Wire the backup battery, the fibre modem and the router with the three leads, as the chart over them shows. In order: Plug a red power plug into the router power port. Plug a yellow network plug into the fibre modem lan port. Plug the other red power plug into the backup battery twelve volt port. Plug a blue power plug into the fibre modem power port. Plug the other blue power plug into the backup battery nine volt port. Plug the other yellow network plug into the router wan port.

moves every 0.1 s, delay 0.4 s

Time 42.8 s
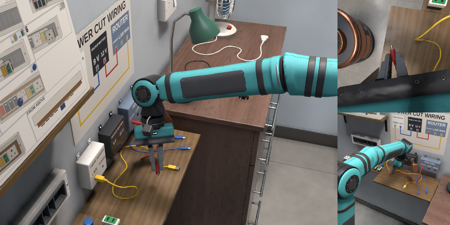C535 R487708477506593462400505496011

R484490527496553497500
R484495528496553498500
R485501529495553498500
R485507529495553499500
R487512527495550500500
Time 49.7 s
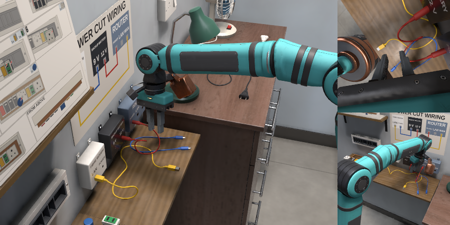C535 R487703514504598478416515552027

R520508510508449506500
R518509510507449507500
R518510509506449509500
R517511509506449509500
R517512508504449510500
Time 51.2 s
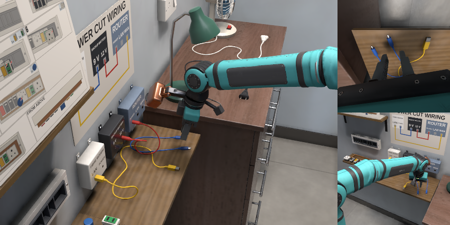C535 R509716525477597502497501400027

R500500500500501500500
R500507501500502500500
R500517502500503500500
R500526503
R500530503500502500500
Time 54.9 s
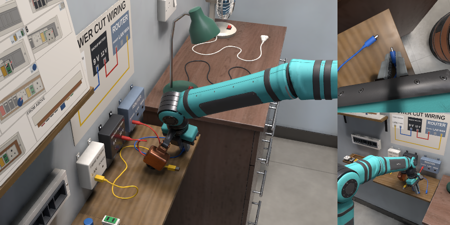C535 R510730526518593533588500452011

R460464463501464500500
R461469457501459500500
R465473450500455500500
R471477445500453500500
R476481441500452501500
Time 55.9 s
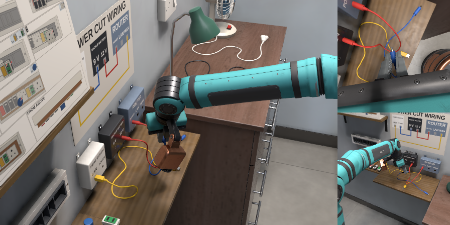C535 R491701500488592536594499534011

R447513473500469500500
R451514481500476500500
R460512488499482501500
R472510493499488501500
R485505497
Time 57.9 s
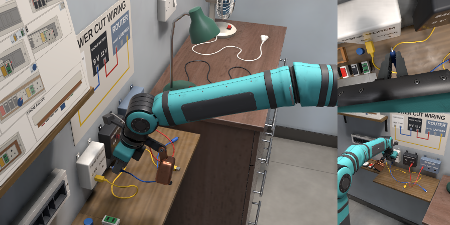C535 R459706473463592512531500595011

R495498503500500499500
R495498503
R495499502
R494499502
R494499502
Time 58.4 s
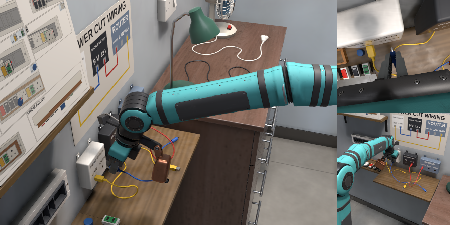C535 R456707473466593511531500595011

R494498502
R494498503
R493496503
R493496503
R492496503
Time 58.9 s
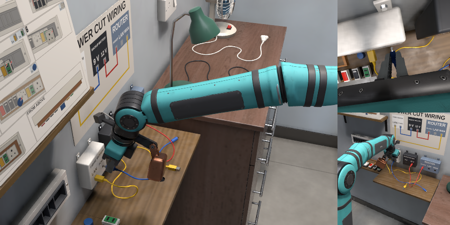C535 R453707474467594511531500595011

hold
hold
hold
R500497500
R502498500
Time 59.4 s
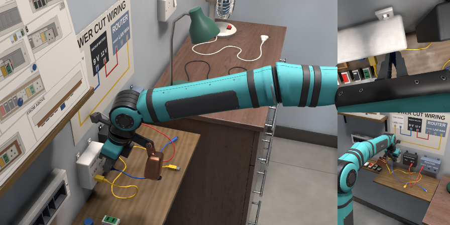C535 R452707475468594511531500595011

R503498500
hold
hold
R502498500500500500512
hold
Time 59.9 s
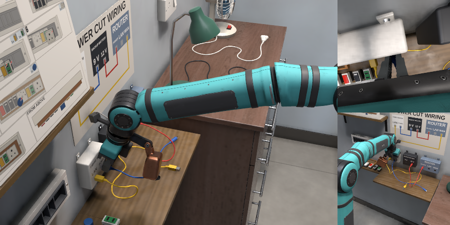C535 R451707475468594511531500595011

R502498500
hold
R502497500
R507488498
R514478498500502500509
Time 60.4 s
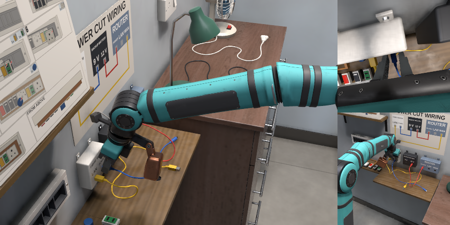C535 R451707475467594511531500595023

R525469507499509499500
R534469520498518497500
R538476537497528494500
R538483547496536493500
R537490554494540492500
R537495555493542493500
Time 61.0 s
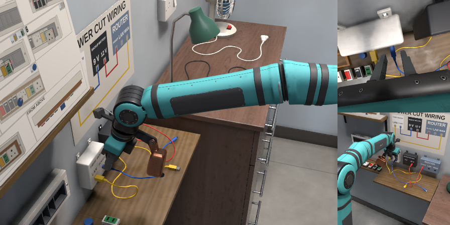C535 R455702475467594512533500594032

R539501555493542493500
R540505553493541494500
R539510552492540495500
R538513551492540496500
R537518549491539498500
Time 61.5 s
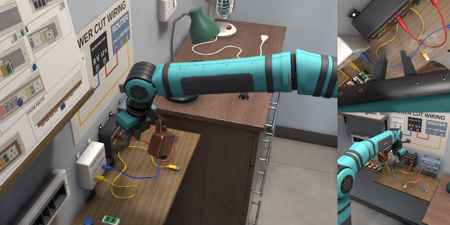C535 R470695493483597517573501568032

R536521548492539498500
R535526545492537500500
R533530543493535500500
R529532539493531501500
R525532533494527501500
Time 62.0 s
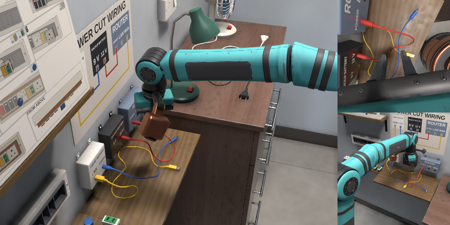C535 R486699515498599510599500516032

R519527526496521502500
R514522519498516501500
R509513511499509501500
hold
hold
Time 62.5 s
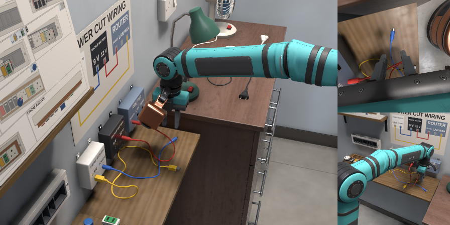C535 R498711532500600499595500468032

hold
hold
hold
hold
R500498499
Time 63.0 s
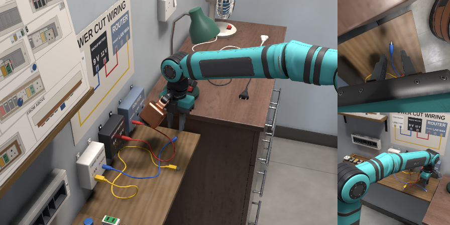C535 R502718537498600497589500454032

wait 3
R499508499500499500500
R497517499500498500500
R495527499500497500500
R495530499
R497526499
R499520499
R500512500
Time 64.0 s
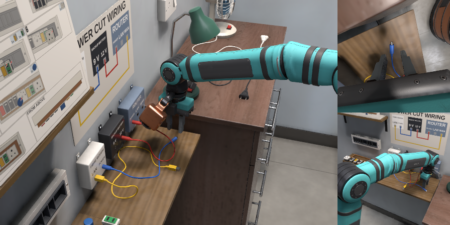C535 R501721537499600497590500456032

R500507500500498500483
R501503500501490500500
R501501499502479500500
R501499499503466500500
R501499499503456500500
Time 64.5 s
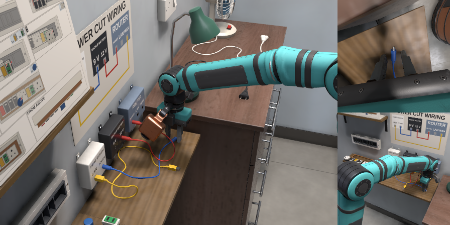C535 R500731537499600497590500457032

R501499499504451500500
R501499499505450500500
R501498499511453503500
R501497500518458506500
R501496500525470511500
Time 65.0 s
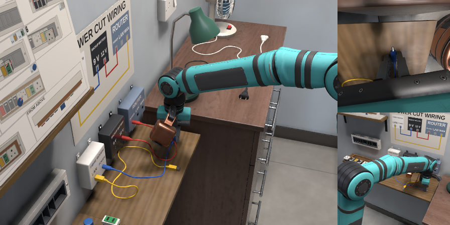C535 R500731537499600499599501488015

R501495499527482514500
R500497499520492512500
R500498499
R500500500
hold
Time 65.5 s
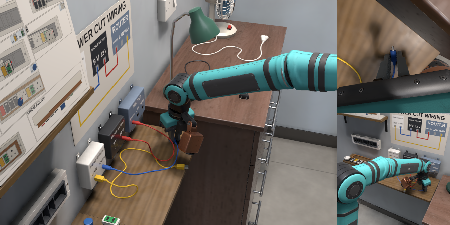C535 R500731538491598515586500551015

R500499499500500501500
hold
hold
hold
R501499500500500500492
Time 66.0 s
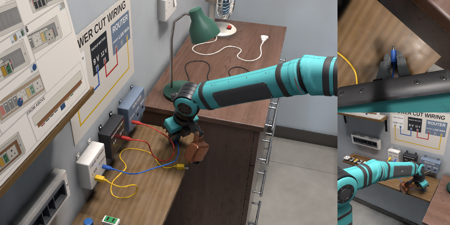C535 R500731538479593531582500557015

R501499500500500500492
R501499500500500500494
R501498499500500500494
R503492498500500500495
R507481497
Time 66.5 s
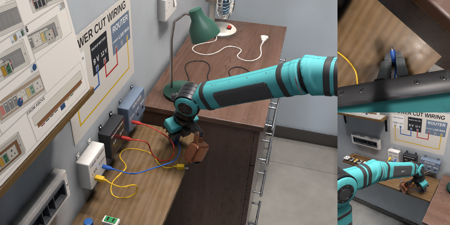C535 R500731537479593531582500557011

R508466494501499500500
R506453489501497499500
R499448480502493498500
R492449470503489497500
R486455460504485496500
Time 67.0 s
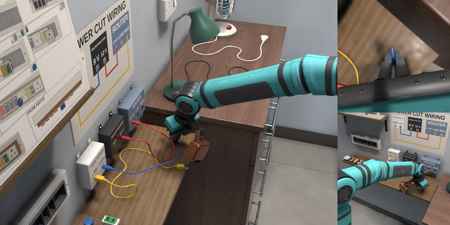C535 R501729537479593530582500557011

R483461453505482495500
R482467449505481495500
R482473446506479495500
R480480444506479496500
R476488444507478496500
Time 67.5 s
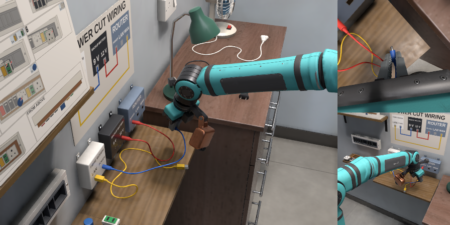C535 R499708527478592531574495567011

R467497450506479497500
R457505460506481498500
R450511472504485498500
R449514482504488499500
R455514490503491499500
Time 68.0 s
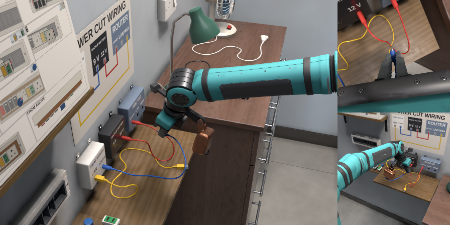C535 R490699504475591533550483585011

R464512495502494500500
R477508498
R488504500500498501500
hold
hold
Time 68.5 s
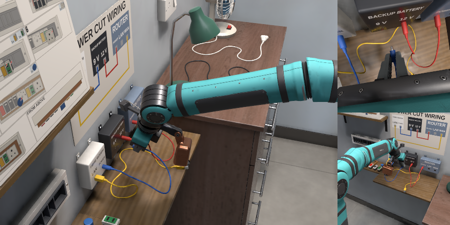C535 R471704494471590533532476592011

hold
hold
hold
hold
hold
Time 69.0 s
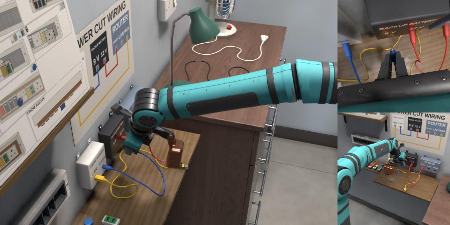C535 R466706494470589533530476592011

hold
R500499501
R498499502500501499500
R496499502
R495499502500501498500
R495499502
R495499502
R494499502
R494499502
R495498502
R495498502
